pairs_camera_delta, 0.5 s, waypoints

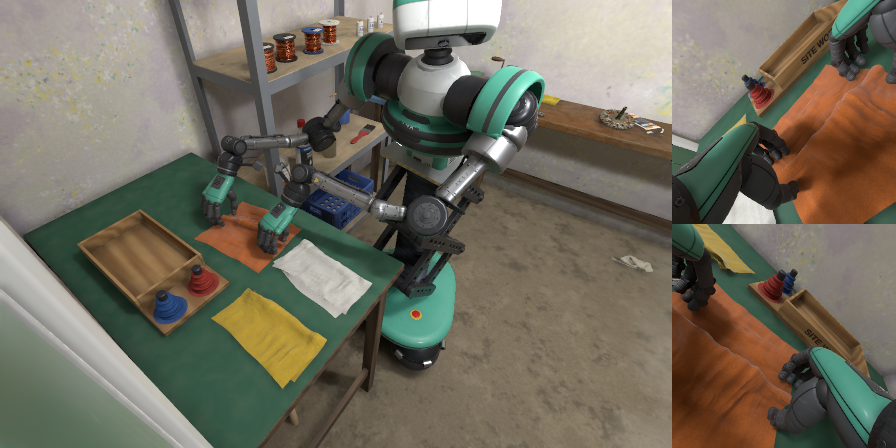R -340 -20 1043, -1 75 66, -49 58 -65, 42, tips 15 15 124, 21 71 125, 4 73 125, -13 71 121, -28 73 109. L -174 52 963, -2 75 66, 75 -42 50, 39, tips 14 -19 124, 21 -72 125, 4 -73 125, -13 -70 122, -28 -72 109. Base. Camera 1488, -1 -73 -68

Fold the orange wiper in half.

R: position x=-1 y=+3 z=+2 rotation rx=-0.3 ry=-0.1 rz=+0.0 grip=-12 thumb thumb_x=+1 thumb_y=+7 thumb_z=+0 index index_x=+0 index_y=-3 index_z=+0 middle middle_x=+0 middle_y=-2 middle_z=+0 ring ring_x=+0 ring_y=+0 ring_z=+0 little little_x=+1 little_y=+0 little_z=+0 | L: position x=-1 y=+5 z=+2 rotation rx=-0.3 ry=-0.1 rz=+0.0 grip=-14 thumb thumb_x=+1 thumb_y=-3 thumb_z=+0 index index_x=+0 index_y=+0 index_z=+0 middle middle_x=+0 middle_y=+2 middle_z=+0 ring ring_x=+0 ring_y=-1 ring_z=+0 little little_x=+1 little_y=-1 little_z=+0 | base forward=+0 left=+0 turn_left=+0.0
